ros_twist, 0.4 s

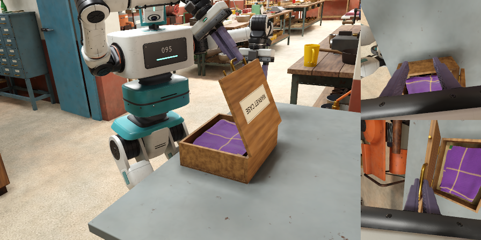R 494 27 342, 58 22 -79, -74 -27 -62, 9. L 388 230 164, 7 -18 -98, 94 34 0, 61. Base. Camera 1154 -669 538, -75 53 -38, 60 80 -6

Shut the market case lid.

right_twist: {linear: {x: -0.201, y: -0.074, z: -0.147}, angular: {x: -0.19, y: 0.50, z: 0.00}}
right_gripper: {position: 0.000}
left_twist: {linear: {x: 0.000, y: 0.000, z: 0.000}, angular: {x: 0.00, y: 0.00, z: 0.00}}
left_gripper: {position: 0.061}
cmd_vel: {linear: {x: 0.000, y: 0.000}, angular: {z: 0.000}}
